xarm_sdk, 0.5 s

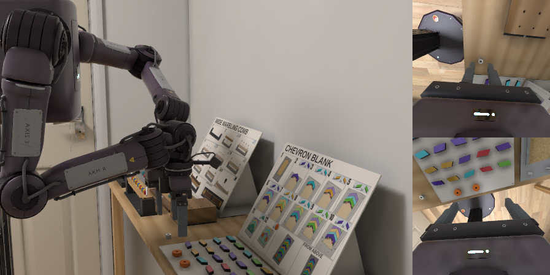R 361 -105 124, 0 0 -100, 0 -100 0, 110. L 353 138 81, 0 0 -100, 99 16 0, 29. Base. Camera 229 -1284 531, 16 97 -17, 99 -17 -1
right.set_servo_cartesian([360.7, -105.2, 123.8, 179.9, 0.1, 0.0])
right.set_gripper_position(850)
left.set_servo_cartesian([352.5, 138.1, 81.1, 179.9, 0.1, 99.3])
left.set_gripper_position(227)
base.move(0.0, 0.0, 0.0)

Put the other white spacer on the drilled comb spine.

right.set_servo_cartesian([360.3, -104.9, 124.0, 180.0, 0.1, 0.0])
left.set_servo_cartesian([354.7, 124.6, 55.1, 179.9, 0.3, 99.4])
